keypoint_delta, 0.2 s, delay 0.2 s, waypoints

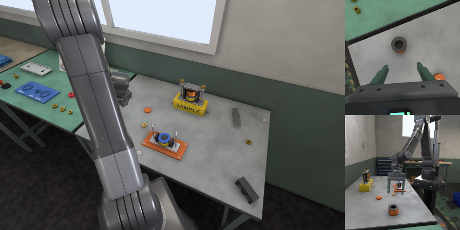R -284 620 639, -29 92 26, 67 0 75, 79. Base. Head -27 47. Camera 1508, 0 73 68, 100 0 0

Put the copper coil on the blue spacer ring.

R438506536484489531496488520 B500500500 E501500
